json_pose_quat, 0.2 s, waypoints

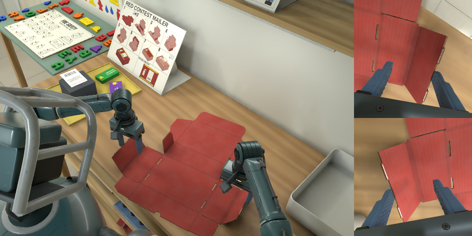R 498 -248 75, 1 4 -100, -2 100 4, 68. L 486 158 75, 0 -5 -100, -4 100 -5, 68. Base. Camera -129 -414 997, 62 38 -69, 52 -85 0
{"right": {"position": [0.498, -0.248, 0.075], "rotation": [0.004, -0.008, 1.000, 0.022], "gripper": 0.068}, "left": {"position": [0.486, 0.158, 0.075], "rotation": [0.002, 0.020, -0.999, 0.025], "gripper": 0.068}, "base": [0.000, 0.000, 0.000]}

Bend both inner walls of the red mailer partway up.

{"right": {"position": [0.497, -0.216, 0.077], "rotation": [0.002, -0.012, 0.999, 0.036], "gripper": 0.066}, "left": {"position": [0.486, 0.127, 0.077], "rotation": [0.005, 0.017, -0.999, 0.038], "gripper": 0.066}, "base": [0.000, 0.000, 0.001]}
